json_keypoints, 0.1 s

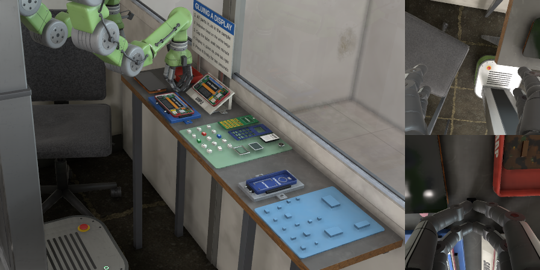R 498 47 16, 1 0 -100, 100 -1 1, 0, tips 18 -7 146, 18 8 146, -18 6 146, -18 -6 146. L 352 315 78, 0 0 -100, 12 -99 0, 126, tips 18 74 147, 18 -74 147, -18 -74 147, -18 74 147. Base. Camera -405 -1746 961, 43 76 -49, 88 -47 5
{"right": {"points": [497.3, 47.2, 136.0, 488.1, 47.3, 15.9, 508.1, 47.2, 16.0], "thumb": [18.2, -7.1, 145.7], "index": [18.4, 7.8, 145.7], "middle": [-18.4, 5.7, 145.6], "ring": [-18.4, -6.2, 145.7]}, "left": {"points": [351.9, 314.8, 198.3, 360.5, 242.1, 78.4, 343.5, 387.2, 78.1], "thumb": [18.4, 74.0, 146.6], "index": [18.4, -74.1, 146.5], "middle": [-18.4, -74.1, 146.5], "ring": [-18.4, 74.1, 146.5]}, "base": [0.0, 0.0, 0.000]}

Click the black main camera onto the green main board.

{"right": {"points": [498.0, 47.1, 137.2, 488.7, 47.1, 17.2, 508.7, 46.9, 17.3], "thumb": [18.2, -0.1, 142.7], "index": [18.4, -3.2, 140.7], "middle": [-18.4, -5.3, 140.6], "ring": [-18.4, 4.9, 140.7]}, "left": {"points": [352.2, 315.0, 198.1, 360.8, 242.3, 78.1, 343.8, 387.4, 78.0]}, "base": [0.0, 0.1, 0.000]}
